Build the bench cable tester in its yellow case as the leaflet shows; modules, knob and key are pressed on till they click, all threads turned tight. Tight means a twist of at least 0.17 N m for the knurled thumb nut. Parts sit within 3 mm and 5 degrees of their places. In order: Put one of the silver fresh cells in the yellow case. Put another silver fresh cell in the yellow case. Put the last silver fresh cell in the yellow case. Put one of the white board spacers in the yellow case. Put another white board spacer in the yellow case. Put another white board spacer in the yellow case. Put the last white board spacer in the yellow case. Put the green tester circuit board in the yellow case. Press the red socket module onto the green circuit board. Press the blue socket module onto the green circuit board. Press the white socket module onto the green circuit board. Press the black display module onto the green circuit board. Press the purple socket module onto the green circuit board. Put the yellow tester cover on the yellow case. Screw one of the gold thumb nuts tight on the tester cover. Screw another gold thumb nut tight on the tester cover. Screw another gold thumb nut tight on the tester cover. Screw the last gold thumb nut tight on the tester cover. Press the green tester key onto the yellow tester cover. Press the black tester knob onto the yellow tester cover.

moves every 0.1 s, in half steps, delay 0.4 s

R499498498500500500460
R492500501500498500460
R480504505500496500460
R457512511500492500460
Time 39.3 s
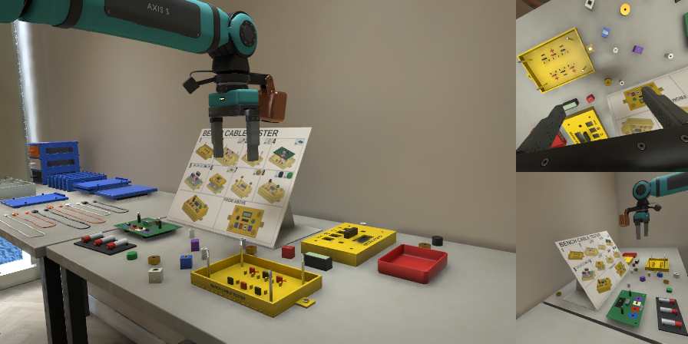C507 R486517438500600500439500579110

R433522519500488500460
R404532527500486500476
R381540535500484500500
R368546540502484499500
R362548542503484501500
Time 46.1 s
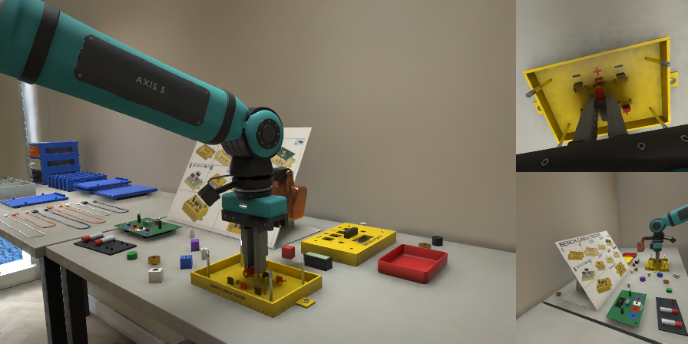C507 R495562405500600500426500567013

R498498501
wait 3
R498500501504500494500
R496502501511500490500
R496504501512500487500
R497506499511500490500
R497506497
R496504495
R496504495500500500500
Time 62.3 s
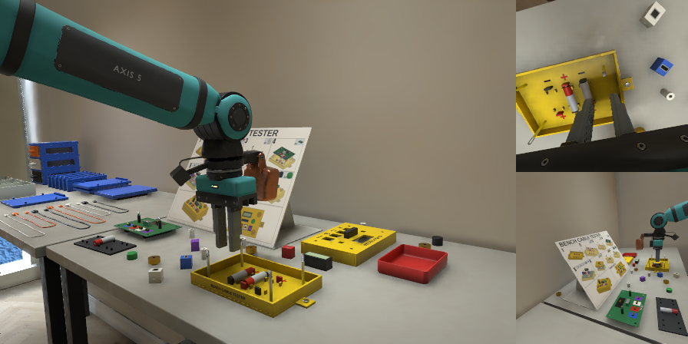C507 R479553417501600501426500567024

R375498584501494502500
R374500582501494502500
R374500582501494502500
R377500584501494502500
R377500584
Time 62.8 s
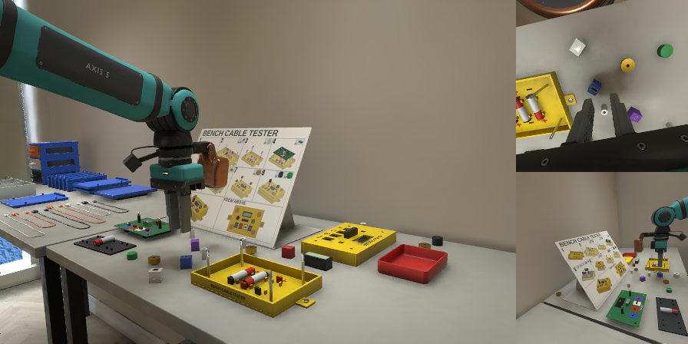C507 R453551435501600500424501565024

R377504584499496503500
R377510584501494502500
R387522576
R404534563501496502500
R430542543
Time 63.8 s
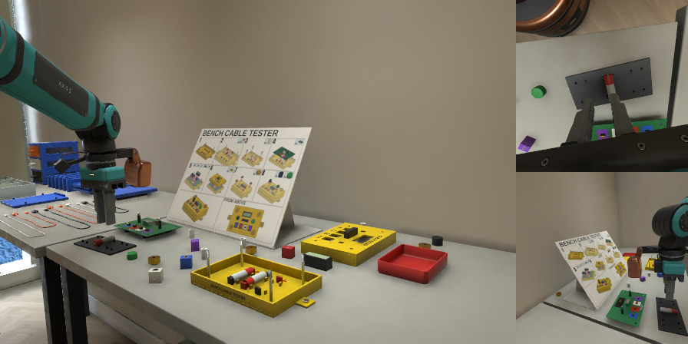C507 R406557467501600499419501559024

hold
hold
hold
hold
hold
hold
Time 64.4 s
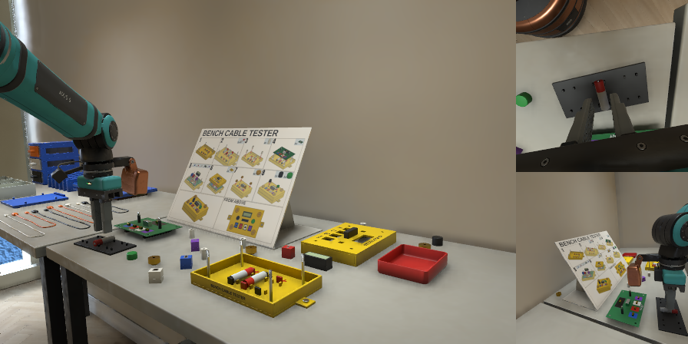C507 R406560467500600500419500559024

R501508496
R501522496
R499532496
R499534498
R499524498
R501510497500500500486
R499500498
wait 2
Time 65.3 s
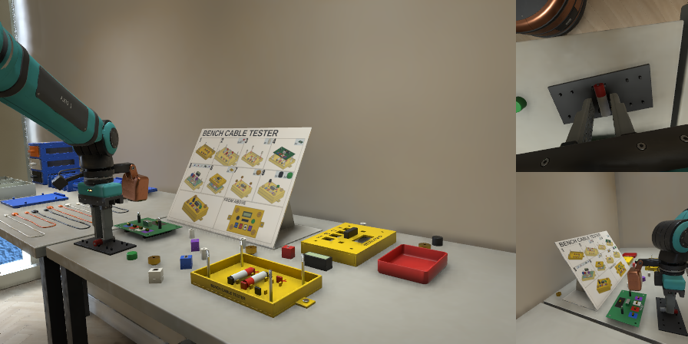C507 R406566467500600500419500559024

R499496498502500499497
R501488497503500501497
R501476496501500502506
R502462495
R507450491500502500500
R526440478499508498500
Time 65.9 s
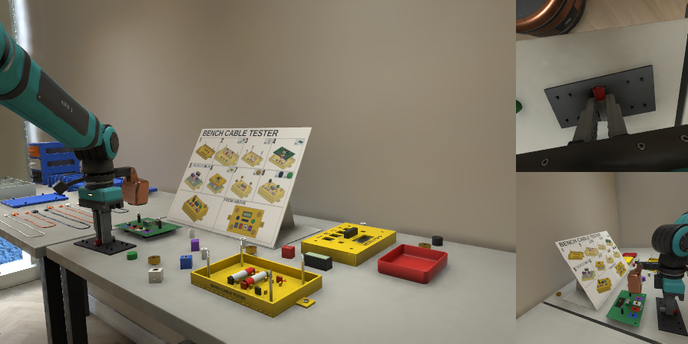C507 R406567467500600500419500559013

R547434464499518498500
R567440449500542500500
R579454441500568500500
R586472436500588500500
R589484435499594498500
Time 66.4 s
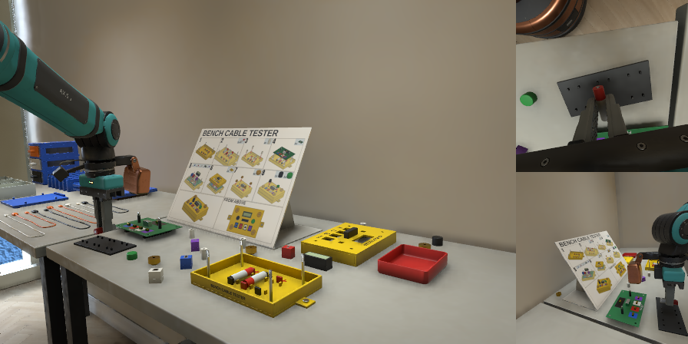C507 R409557465500600500422500562013

R591492432499596498500
R591496432499598498500
R591498432499598498500
R591498432499598498500
R591500432499598498500
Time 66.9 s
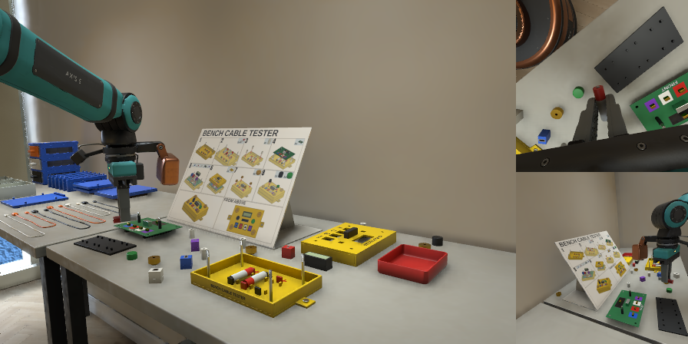C507 R427550452499600500469500595013

R591498432499598498500
R591498434499598498500
R593498433497598499500
R593500433497598499500
R591498432497598499500
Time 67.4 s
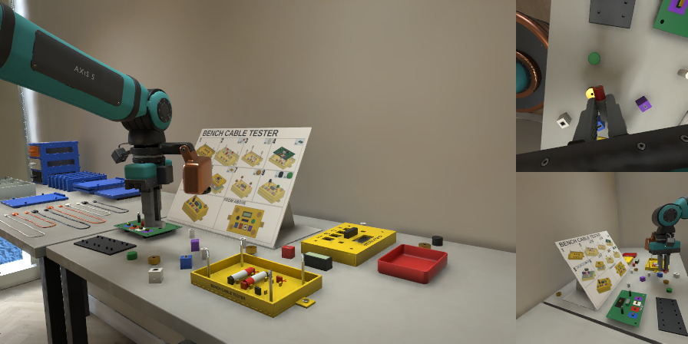C507 R446550438500600501540499591013

R591498432499598498500
R591498432499598498500
R591500432500598500500
R591500434500598500500
R591502434500598500500
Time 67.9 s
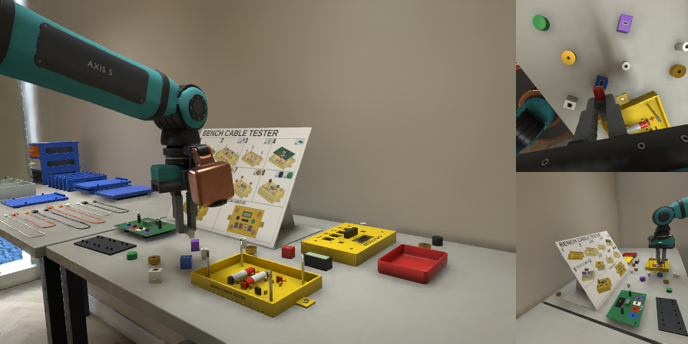C507 R466550424500600500591500542013

R591506434497598499500
R589514435497594499500
R586522436497588499500
R574538444499566498500
R559552456499540498500
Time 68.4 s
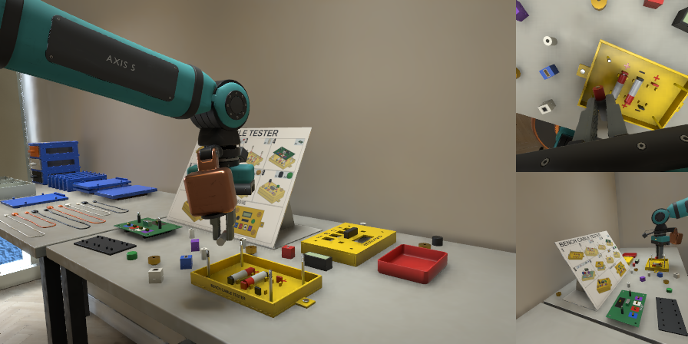C507 R485551410499600501596501471013

R535554473499518498500
R516546486
R503526497500502500500
hold
hold
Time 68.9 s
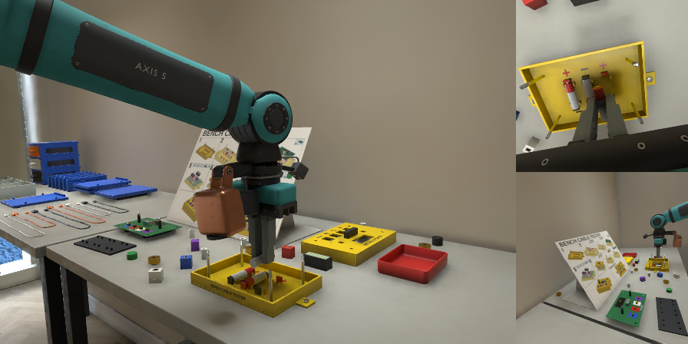C507 R500559400500600500574500433013

hold
R499498498
R499498498498500501500
R497500499493500505500
R497502499489498510500
R497506499488498513500
R499508498489498510500
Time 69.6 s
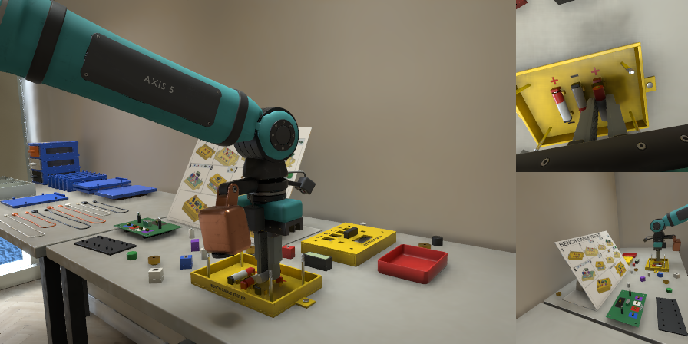C507 R501563399500600500573500432013

R500506500494500506500
R501502502
R501502502502500499500
R500504500503500497500
R497506499506500494500
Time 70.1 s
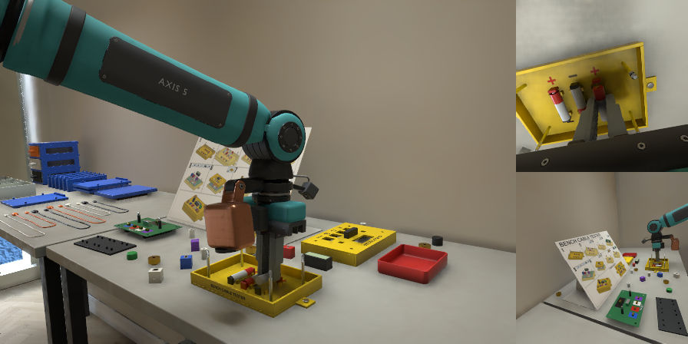C507 R501564399493600493574500433013

R497508499509500490500
R497510499511500490500
R497510499511500490500
hold
R499502498
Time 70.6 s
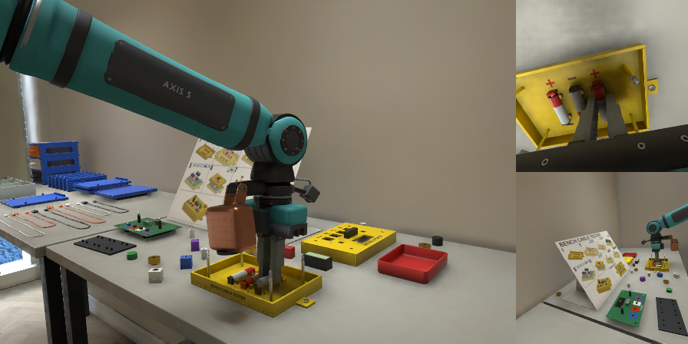C507 R501566400496600495574500433013

R499500498
hold
hold
R499500498500500500510
R499500498500500500505
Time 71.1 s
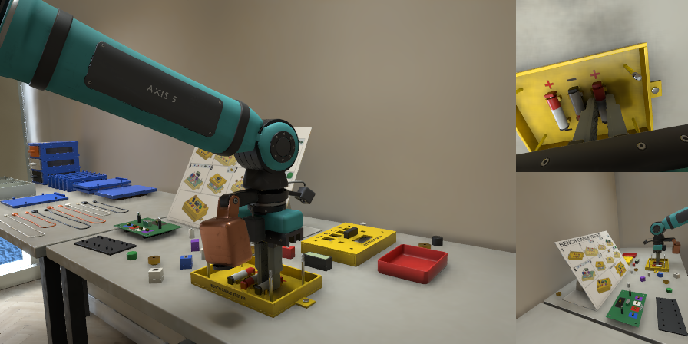C507 R501567400500600500574500433013

hold
hold
R497492499
R497482499
R498472501
R499464503
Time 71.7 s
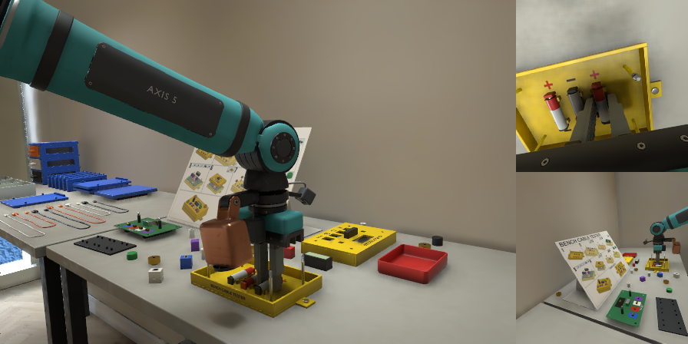C507 R501567399500600500574500433018

R496454512
R493444528500496500500
R487440549500484500507
R483448565500462500500
R480462577500442500500
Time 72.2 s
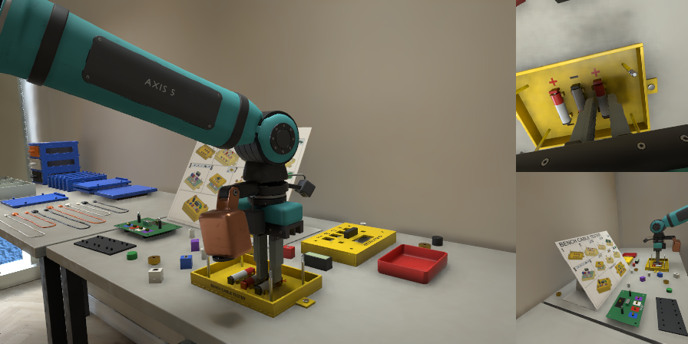C507 R501562400500600500574500433018

R480474583502426499500
R480484588500418500500
R480488588500414500500
R478494588500412500500
R480496588502412499500
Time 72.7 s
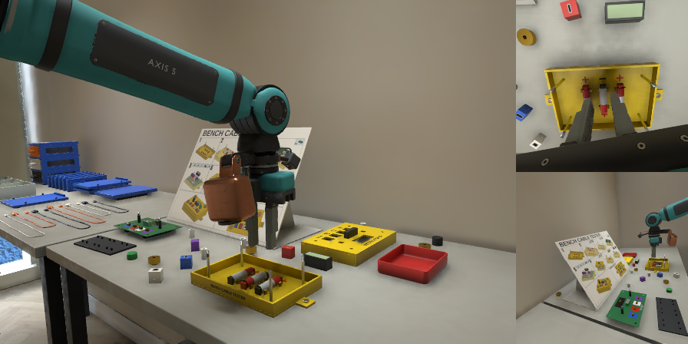C507 R498552413500600500590500456025

R478500588502414499500
R480500588502414499500
R480504588501414502500
R480506588501416502500
R481516585500428500500
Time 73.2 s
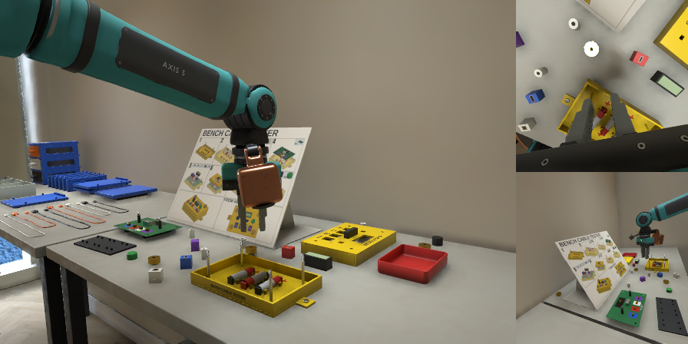C507 R494551432500600500598500519025

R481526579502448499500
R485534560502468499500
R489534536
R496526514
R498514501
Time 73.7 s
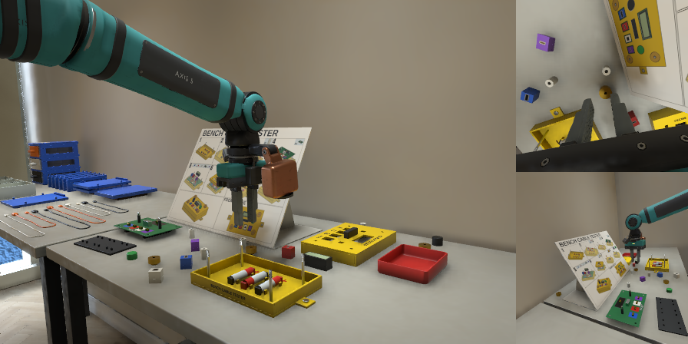C507 R490554451500600499572500569025

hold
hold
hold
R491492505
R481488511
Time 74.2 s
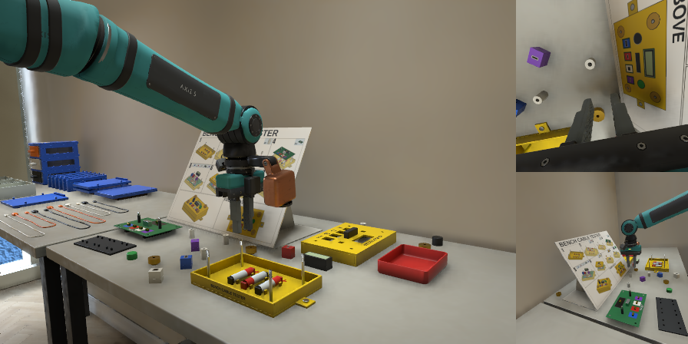C507 R488559456500600500568500574025

R469488521
R462490526
R457496530
R456498530
R461504527
R469510521
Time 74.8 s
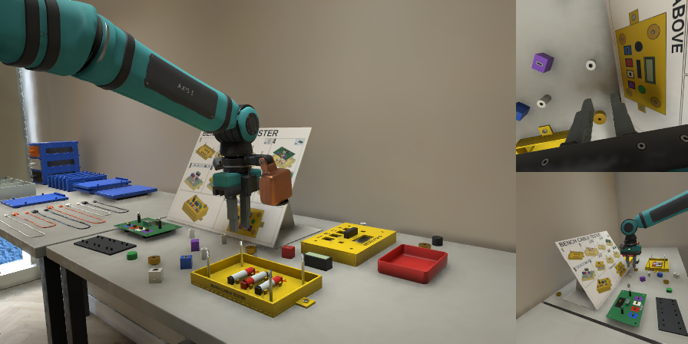C507 R484558459500600500568500574025

R483520512
R491528505
R497532499
R499532496
R499522496
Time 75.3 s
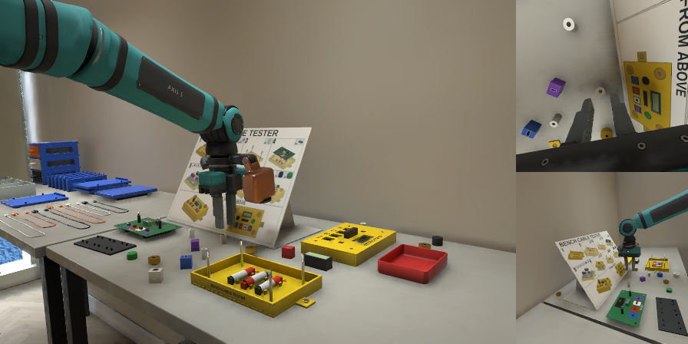C507 R477559464500600500568500574025

R499510498
hold
hold
R499498498500500500485
hold
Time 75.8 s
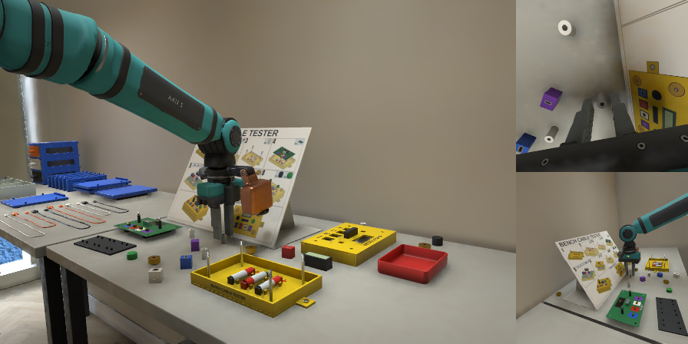C507 R477566465500600500568500574025

hold
hold
R499492498
R499484498500500500497
R501472497
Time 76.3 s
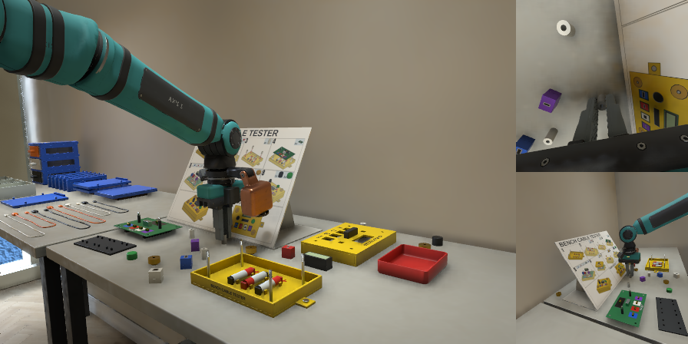C507 R477566465500600500568500574013

R501462496
R504448486
R507430472
R515422446
R523428420
R526448406
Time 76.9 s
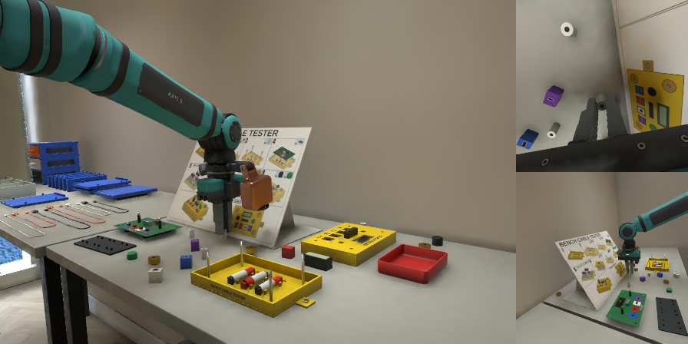C507 R477561464500600500568500574013

R524470411
R522484429
R517494445
R517498445
R519500432
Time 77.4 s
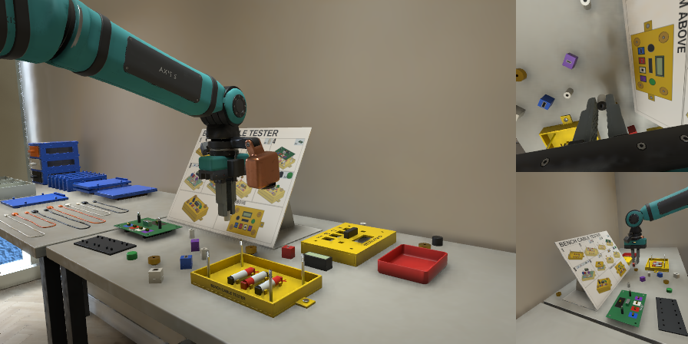C507 R481548450500600500568500574013

R523500416
R525502409
R522504422
R514508444
R508508470
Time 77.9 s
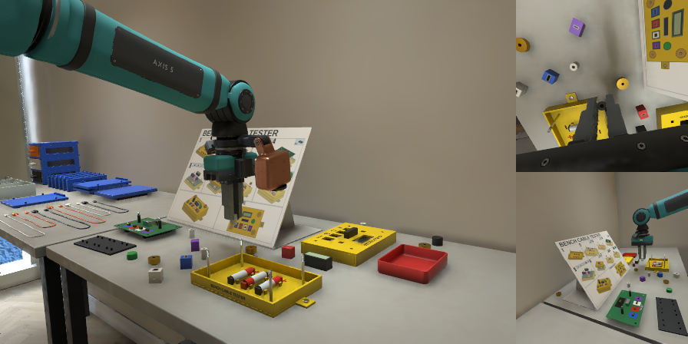C507 R485548436500600500568500574013

hold
hold
hold
R497500499
R497504499
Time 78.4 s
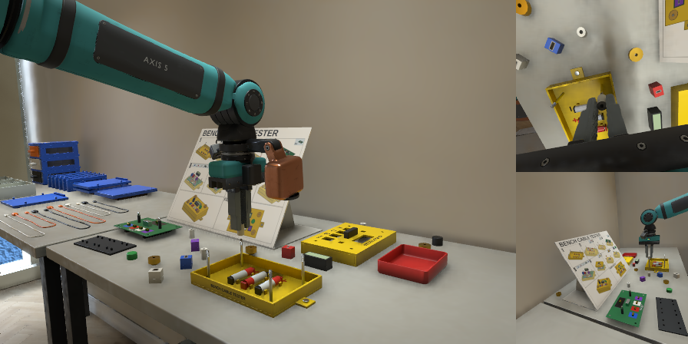C507 R489549425500600500568500574013

R499506498
R499506498
R499506498
R497508499
R499514498
R499518498
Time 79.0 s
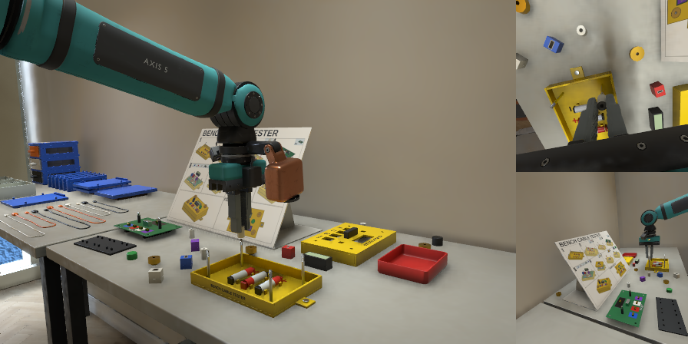C507 R489550425500600500568500574013

R499520498
R497518499
hold
hold
hold
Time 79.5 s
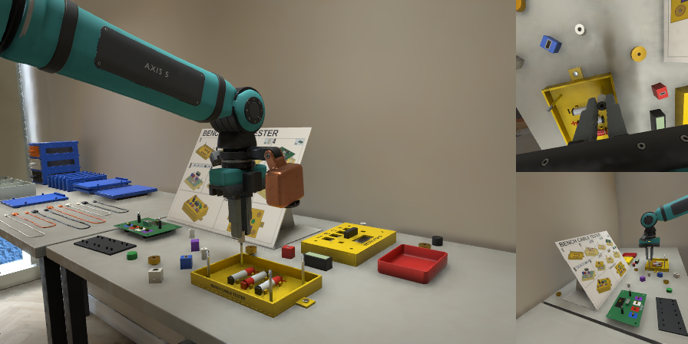C507 R489554425500600500568500574013

hold
hold
hold
R499506498
R499516498
R499534498
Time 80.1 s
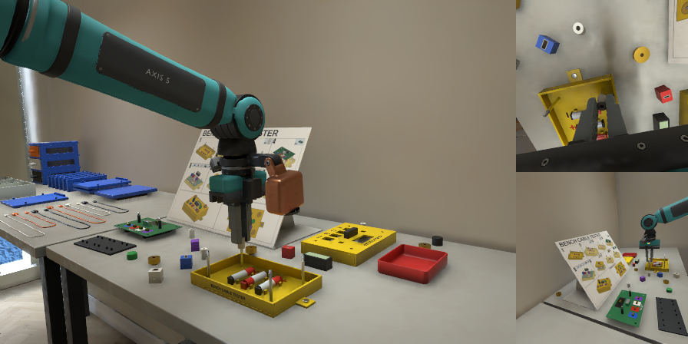C507 R489556425500600500568500574013

R499546498
R499546498
R499534498
R499518498
R497506499500500500504
hold
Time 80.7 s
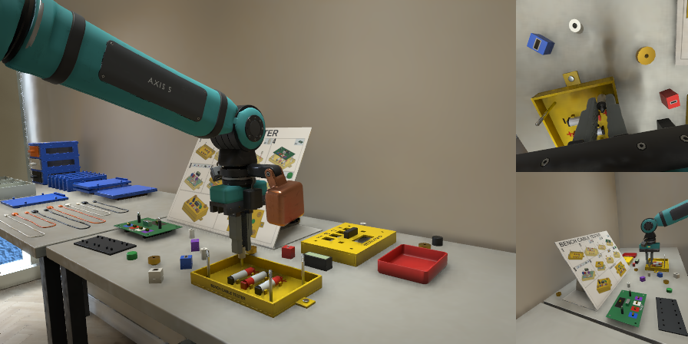C507 R489563425500600500568500574013

hold
R499488498
R499478498
R499468498
R496464501
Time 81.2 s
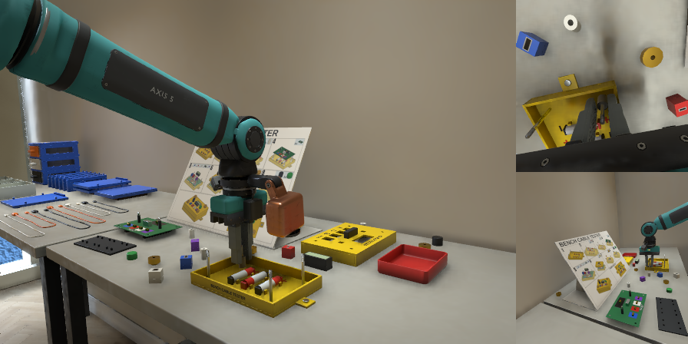C507 R489565425500600500568500574017

R488452508
R476440517500500500508
R457444530
R446456538
R449476537
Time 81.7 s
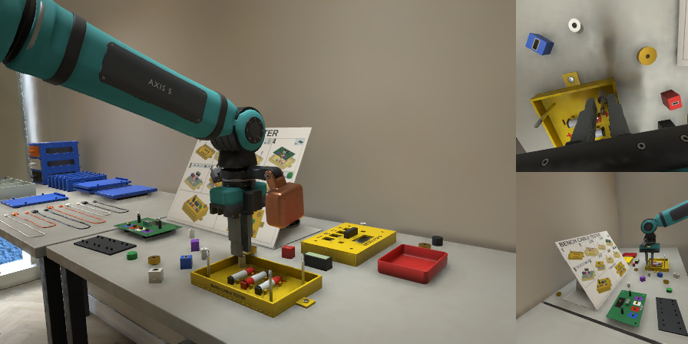C507 R488559425500600500568500574017

R456488530
R457498530
R452506534
R447522538
R449538537
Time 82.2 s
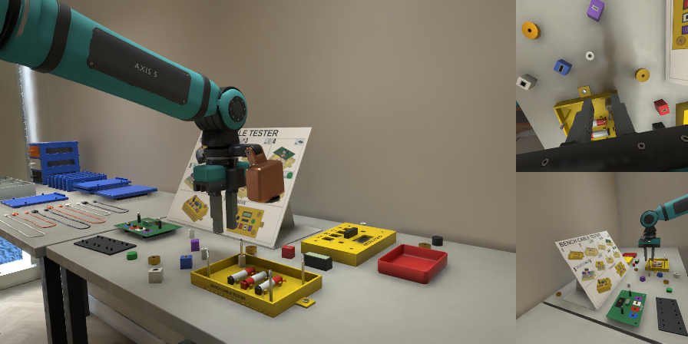C507 R479551432500600499568500574025

R462542526
R479536514
R494520502
hold
hold
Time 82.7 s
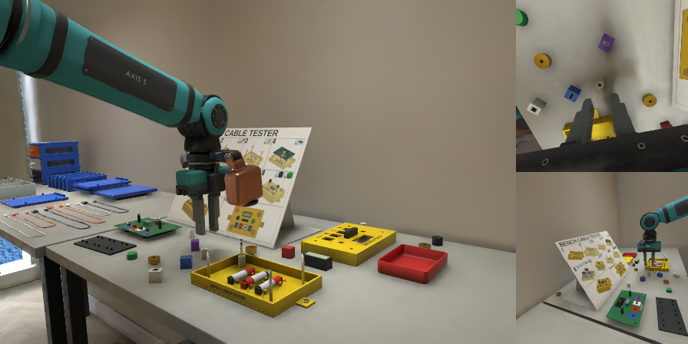C507 R469557440500600499568500574025

hold
R499510498
R497524499502500499500
R497534499
R497534499
R499522498
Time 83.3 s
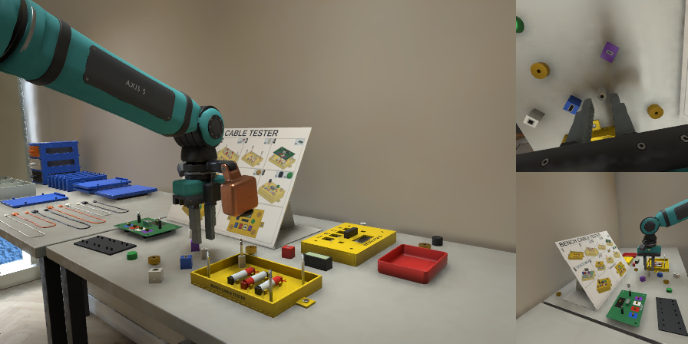C507 R469559440500600500568500574025

hold
hold
R499498498
R499498498500500500485
hold
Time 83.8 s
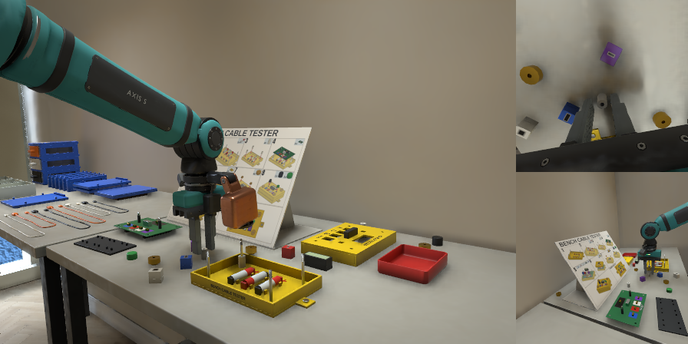C507 R468566440500600500568500574025

hold
hold
R499492498
R499484498
R499472498
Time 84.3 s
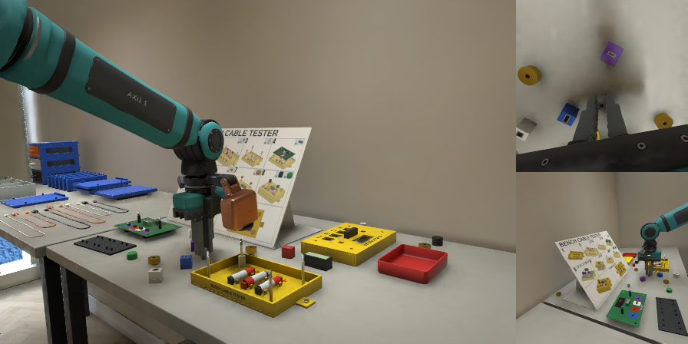C507 R468566440500600500568500574013

R499462498
R500446489
R504426475
R509420452
R513430428
R515452421
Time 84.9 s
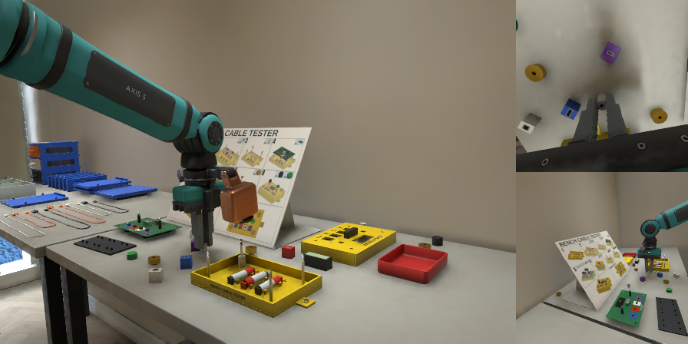C507 R468560440500600500568500574013

R512474432
R510488444
R510496444
R511500435
R515502423
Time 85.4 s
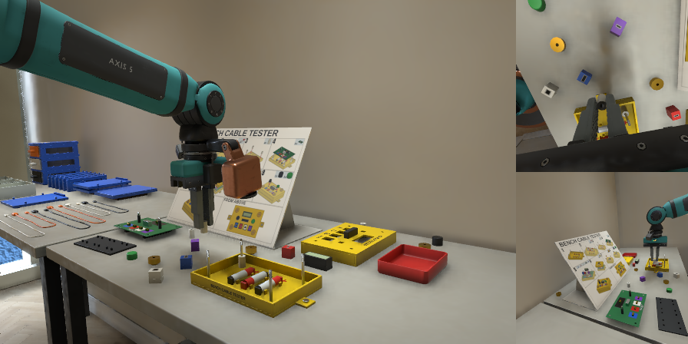C507 R471548427500600501568500574013

R512506426
R510510444
R505508466
hold
hold
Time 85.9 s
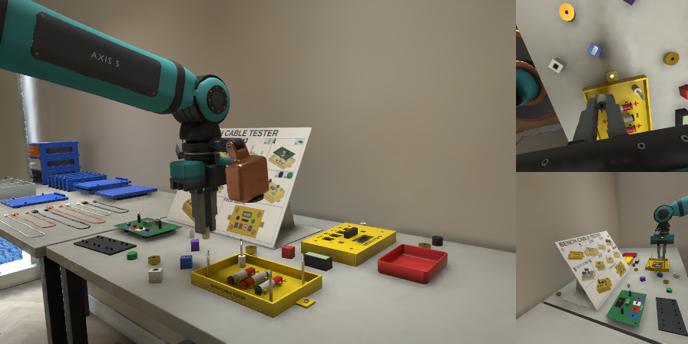C507 R474548413500600501568500574013

hold
hold
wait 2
R497500499
hold
hold
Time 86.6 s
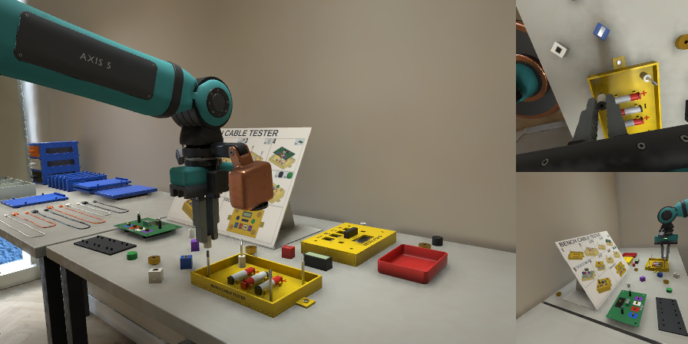C507 R475549409500600500568500574013

hold
R498500501
R498504501
R498506501
R499506498
R499506498
R499508498
R499514498
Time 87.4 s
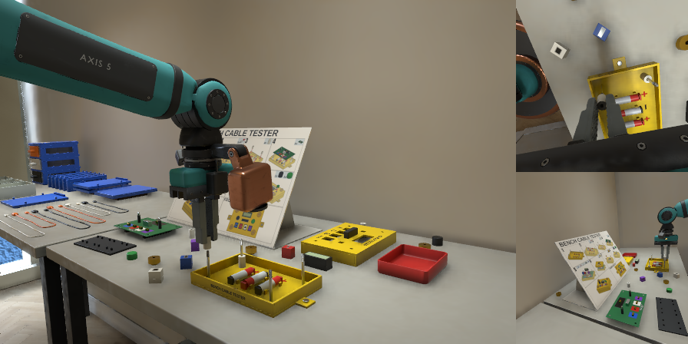C507 R474550410500600500568500574013

R499518498
R497520499
R497518499
hold
hold
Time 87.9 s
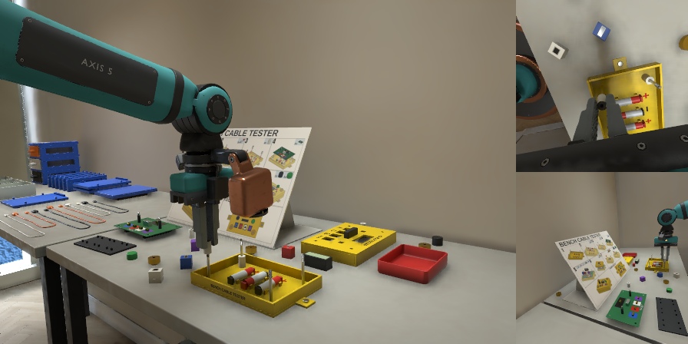C507 R474553409500600500568500574013

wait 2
R500506500
R500516500
R499534498
R497546499
R497546499
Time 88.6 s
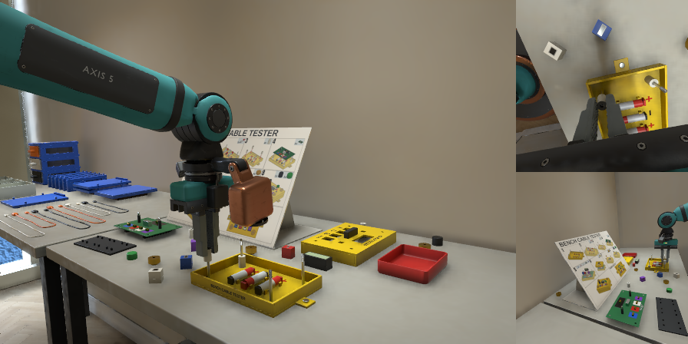C507 R474556409500600500568500574013

R497534499
R499518498
R499506498500500500510
R500500500500500500503
R500498500
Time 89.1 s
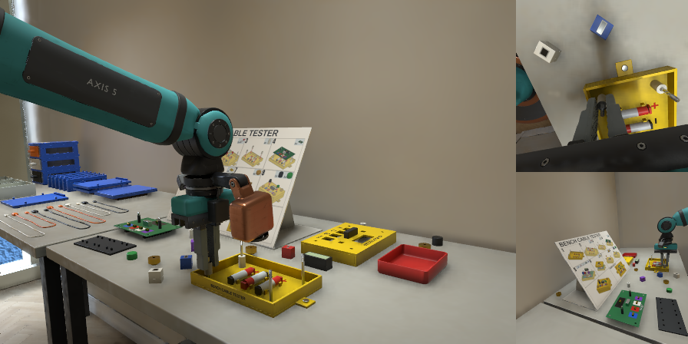C507 R474563410500600500568500574013

R494488496
R494478496
R494464496
R495450498
R495434510
